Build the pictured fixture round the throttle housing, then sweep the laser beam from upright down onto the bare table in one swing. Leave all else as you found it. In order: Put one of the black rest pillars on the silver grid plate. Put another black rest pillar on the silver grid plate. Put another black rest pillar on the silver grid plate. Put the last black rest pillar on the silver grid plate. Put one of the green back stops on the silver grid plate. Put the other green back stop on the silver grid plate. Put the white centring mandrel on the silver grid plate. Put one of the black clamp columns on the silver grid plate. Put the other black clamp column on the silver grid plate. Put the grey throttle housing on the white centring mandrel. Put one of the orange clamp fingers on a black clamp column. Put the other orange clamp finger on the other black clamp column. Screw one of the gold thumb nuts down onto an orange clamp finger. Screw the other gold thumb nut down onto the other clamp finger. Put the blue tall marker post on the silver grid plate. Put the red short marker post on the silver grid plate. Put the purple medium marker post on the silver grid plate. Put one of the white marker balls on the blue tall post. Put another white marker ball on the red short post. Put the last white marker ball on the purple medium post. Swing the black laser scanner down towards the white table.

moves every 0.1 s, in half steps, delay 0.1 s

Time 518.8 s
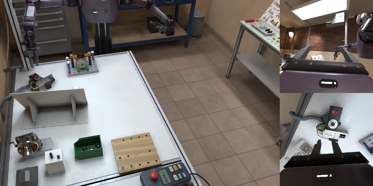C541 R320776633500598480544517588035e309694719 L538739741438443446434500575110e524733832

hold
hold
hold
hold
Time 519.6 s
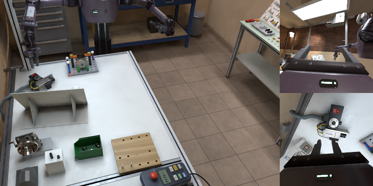C541 R321776634500598480544518588035e309694719 L538739741438443446434500575110e524733832

R500514506504502500540
R498536506510504499540
R498560508516508499540
R497574510520510499538
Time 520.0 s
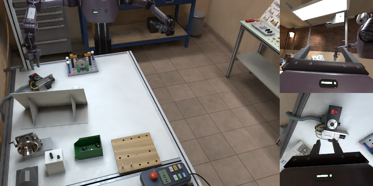C541 R320783635500599487547511587055e312696715 L539739741438443446434500575110e524733832

R497570512520510499500
R497556510514508499500
R500538508508504500500
R500524506504502500500
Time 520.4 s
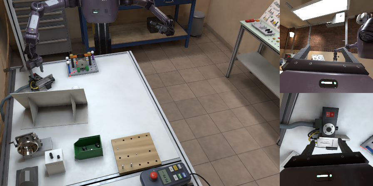C541 R320796636500600499552501585078e319701708 L539739741438443446434500575110e524733832

R500518504
R498518502
R498512502
R500502502
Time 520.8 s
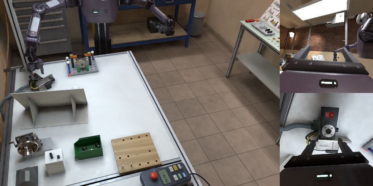C541 R320800636500600500553500585078e321704706 L539739741438443446434500575110e524733832

hold
hold
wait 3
R500502502
R500506502
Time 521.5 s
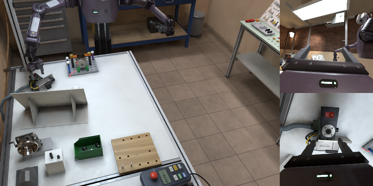C541 R320800636500600500553500585078e321704706 L539739741438443446434500575110e524733832

R500508504
R500508504
R500510504500502500500
R500510504
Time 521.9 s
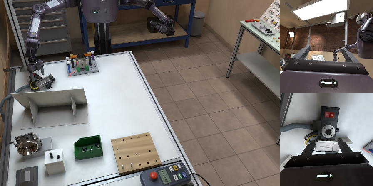C541 R320802636500600500553500585078e321705706 L539739741438443446434500575110e524733832

R500510502
R500508502
R500508504
R498508504
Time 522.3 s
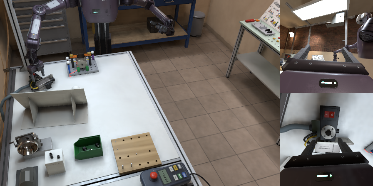C541 R320805637500600500553500585078e322706705 L539739741438443446434500575110e524733832

R498508502
R500508502
R500508502
R500508502
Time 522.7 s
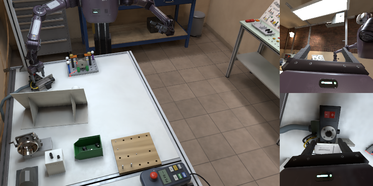C541 R320806637500600500553500585078e322707705 L539739741438443446434500575110e524733832

R500508504
R500508504
R502508502
R504506498
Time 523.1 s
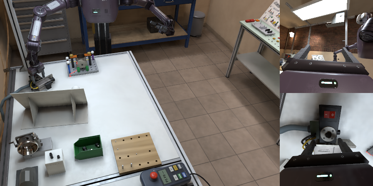C541 R320809637500600500553500585078e323708705 L539739741438443446434500575110e524733832

R502504498
R500506502
R500510502
R500510502
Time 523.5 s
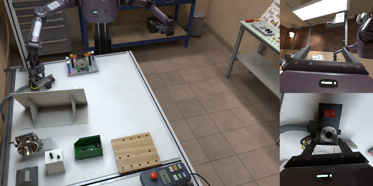C541 R320810636500600500553500585078e324709704 L539739741438443446434500575110e524733832

R500510502
R500510502
R500510502
R500508504
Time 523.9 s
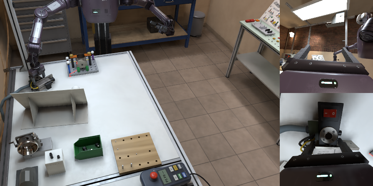C541 R320813636500600500554500584078e325711704 L539739741438443446434500575110e524733832

R500506504
R500502502
hold
hold
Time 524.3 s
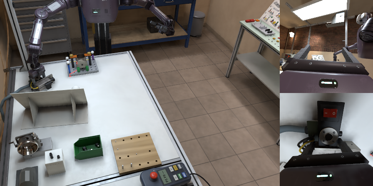C541 R320814636500600500553500585078e325711703 L539739741438443446434500575110e524733832

R500498502500500500460
R500498502500500500460
R500498502500500500460
hold
R500498504500500500490
R500498504500500500490
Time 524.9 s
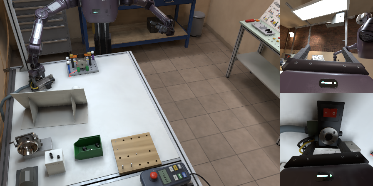C541 R320814636500600500554500584073e325711703 L539739741438443446434500575110e524733832

R500498504500500500490
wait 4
R500478504
R500456504e492468505
R502434500e486460507
R502416502496502500500e481464513 Le502502498
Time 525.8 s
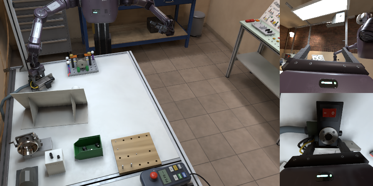C541 R320809636500600500554500584072e322706705 L538739741438443446434500575110e523735833

R504418504492512500500e470466526
R504426500486522501500
R504444500480532503500
R504444494472540504500
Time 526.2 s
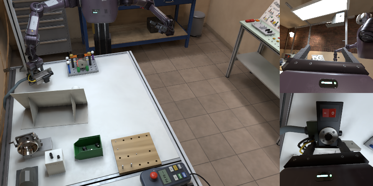C541 R320796637500600494563505577072e314701713 L538739741438443446434500575110e524733832

R502448496470546502500
R504450496470548500500
R504450496468546498500
R504452496468546498500
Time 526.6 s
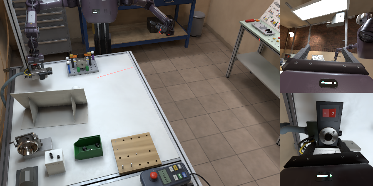C541 R320788635497597476584516552072e307700722 L538739741438443446434500575110e524733832

R504452498468546494500
R504452498468544492500
R504452500467542490500
R504452500467542488500
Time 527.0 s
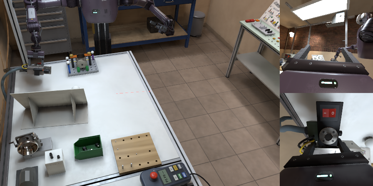C541 R321780634491589456597517516072e300701732 L538739741438443446434500575110e524733832

R504454500467540486500
R504452498467538484500
R504454500467538482500
R506454502465538480500
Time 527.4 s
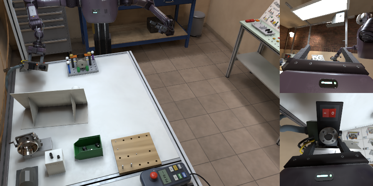C541 R321771632486576436598500479072e296703744 L538739741438443446434500575110e524733832

R508456504465534478500
R508456502463532476500
R506460502464532472500
R508466502464530470500
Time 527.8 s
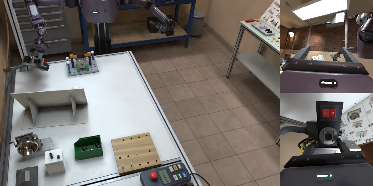C541 R321764631482562423589476460072e295703750 L538739741438443446434500575110e524733832

R510470503464528468500
R510476505464524466500
R510480505462522464500
R512484505462520462500
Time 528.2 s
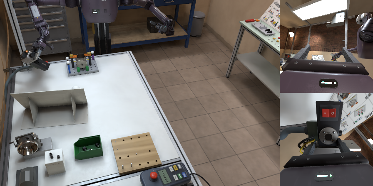C541 R321759631478541412568441456072e294704755 L538739741438443446434500575110e524733832

R512486503462516460500
R514486503461512457500
R516486503459510455500
R518484503459508455500
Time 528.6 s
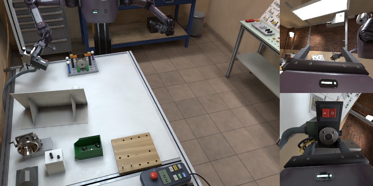C541 R321757631475521405543415470072e295705750 L538739741438443446434500575110e524733832

R516486503462506460500
R516486503468502464500e511510457
R514488503474500470500e510510461
R514486503479500479500e510512473
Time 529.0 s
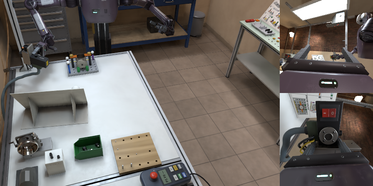C541 R322756631474504404519402490072e297708741 L538739741438443446434500575110e524733832

hold
R512490503495498492500
hold
hold
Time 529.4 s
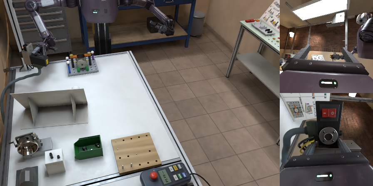C541 R322756631472501404514401495072e298709740 L538739741438443446434500575110e524733832

hold
hold
R512492501499496510500
R512492501504496528500
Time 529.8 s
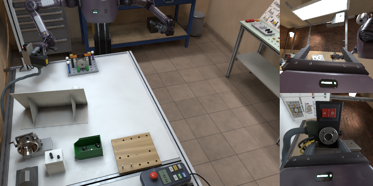C541 R322756631473501404516401494072e298709740 L538739741438443446434500575110e524733832

R512492503511496551500
R510490503518498571500
R506492502521498587500
R504492502522498594500
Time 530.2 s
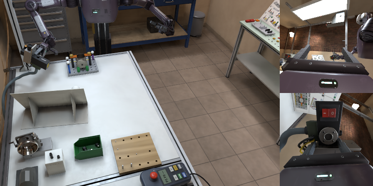C541 R323755631474501404559421483072e298709740 L538739741438443446434500575110e524733832

R504492504524500598500
R502490504524500600500
R502490504524500602500
R502488504523502606500
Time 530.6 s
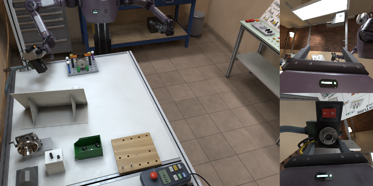C541 R324756631475502403596488475072e297709741 L538739741438443446434500575110e524733832

R502488504523502608500
R502488504523500608500
R502488504523500608500
R502488504523500608500
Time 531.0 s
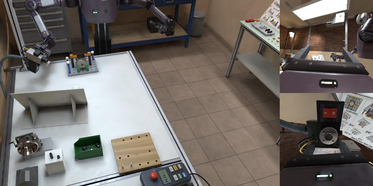C541 R324756631475502403576563482073e297709741 L538739741438443446434500575110e524733832

R502488502521500606500
R502488502518500597500
R502488502515500585500
R502486504512500571500
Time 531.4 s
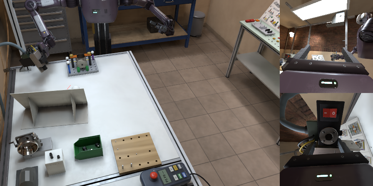C541 R324756631475503403514599499073e297709741 L538739741438443446434500575110e524733832

R502486504503500542500
hold
hold
R504486502492498505500
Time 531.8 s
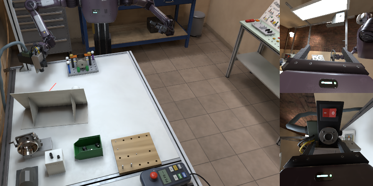C541 R323756631474503403491599506073e297709741 L538739741438443446434500575110e524733832

hold
hold
R502488504
hold
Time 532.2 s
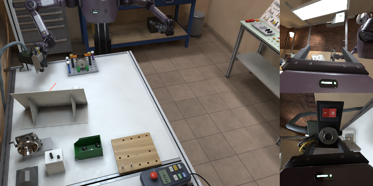C541 R324756631475503403491599506073e297709742 L538739741438443446434500575110e524733832

hold
hold
hold
hold
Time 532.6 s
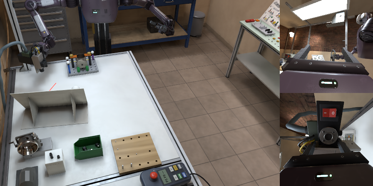C541 R324756631475503403491599506073e297709742 L538739741438443446434500575110e524733832

hold
hold
hold
R502486502494500504500
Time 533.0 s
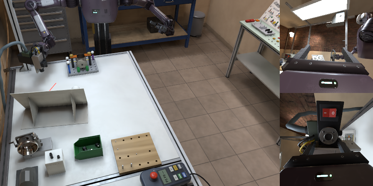C541 R324756631475503403491599506073e297709742 L538739741438443446434500575110e524733832

R502488504500500502500
R500490504506502496500
R498496504517502491500
R500498502525502488500
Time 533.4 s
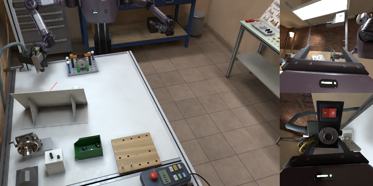C541 R323757631474510404494599512073e296707744 L538739741438443446434500575110e524733832

R498500504527502486500
R498500504527502486500
R498504504527504486500
R500506502529504484500
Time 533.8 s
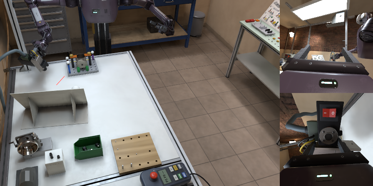C541 R322761631476542412510591540073e294704753 L538739741438443446434500575110e524733832

R500514504533504484500
R500524506535506484500
R500536508539508482500
R499544510541510483500e520492431
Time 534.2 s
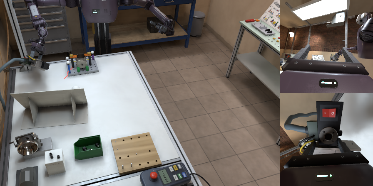C541 R322767632481567428524574563073e296703746 L538739741438443446434500575110e524733832

R497548512541512485500e526490430
R497552512541512487500e533494426
R499554512543512487500e541500418
R499552512543512487500e551504415
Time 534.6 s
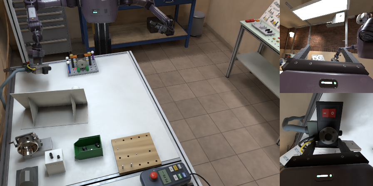C541 R321780634489591459541541582073e301702730 L538739741438443446434500575110e524733832

R499548512539512488500e559510418 Le502500496
R497546512531510492500e559516428 Le504500496
R497540510522508495500e556520441 Le504502496
R500536508514506499500e547522455 Le504502496
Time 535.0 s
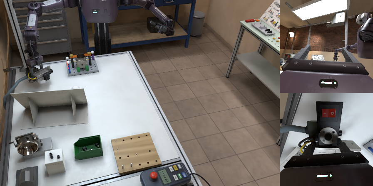C541 R320796636499600494551506586073e316705710 L538739741438443446434500575110e524733832

R501538508508504500500e540522466 Le502504496
R500542508e532524476 Le500506496
R500540504500500502500e521520483
R502528504
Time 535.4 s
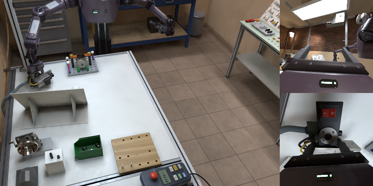C541 R320807636500600500554500584072e322711706 L538739741438443446434500575110e524733832

R502514504
R500506504
R502504504
R504502504
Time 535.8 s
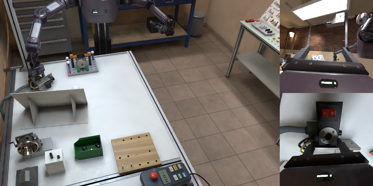C541 R320812636500600499554501584072e324713705 L538739741438443446434500575110e524733832

R502502504
hold
hold
hold
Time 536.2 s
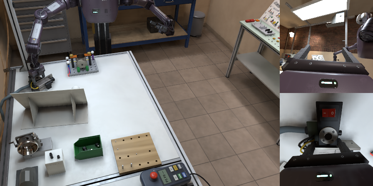C541 R320813636500600499554500584072e324713704 L538739741438443446434500575110e524733832

hold
R500492502500500500500
hold
hold
hold
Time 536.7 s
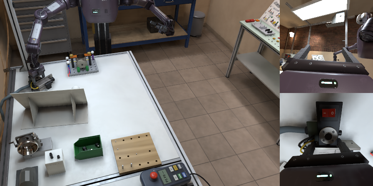C541 R320813636500600500554500584072e324713704 L538739741438443446434500575110e524733832

R502498504500500500510
R502498504500500500506
hold
hold
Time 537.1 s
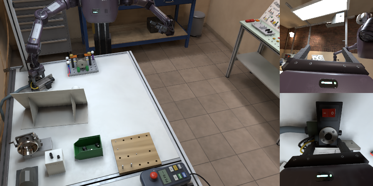C541 R320813636500600500554500584079e325713704 L538739741438443446434500575110e524733832

hold
R500494502
R500490504
R500484504
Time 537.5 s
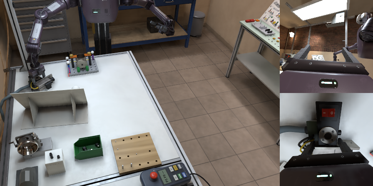C541 R320813636500600500554500584078e325713704 L539739741438443446434500575110e524733832

R500480504
R498478504
R498480506
R498476504
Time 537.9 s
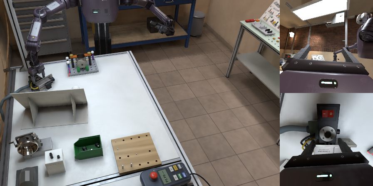C541 R320809636500600500554500584078e323711705 L539739741438443446434500575110e524733832

R498468504
R500458502
R500448504500500500532
R503430508e485464511
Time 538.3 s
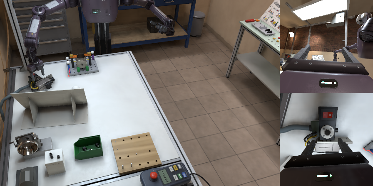C541 R320801637500600500554500584078e320708707 L539739741438443446434500575110e524733832

R511412517e481446515 Le500502496
R520408531e474440526
R531414546e472440534
R537422554e474444538
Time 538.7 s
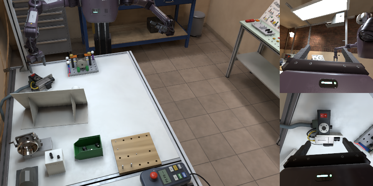C541 R323783641500600499554501584110e315698712 L539739741438443446434500575110e525732832

R537426556e478452539
R529440546
R522458533
R513478519
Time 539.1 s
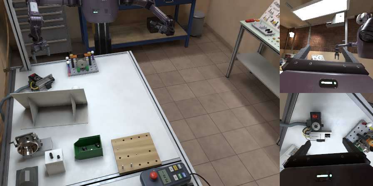C541 R331768652500600499554501584110e308688722 L539739741438443446434500575110e524733832

R504492506
hold
hold
R500498504
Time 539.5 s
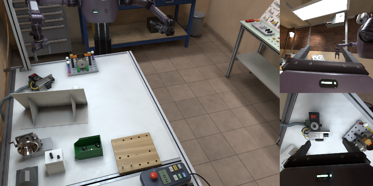C541 R331767653500600500554500584110e308687722 L539739741438443446434500575110e524733832

hold
hold
hold
hold
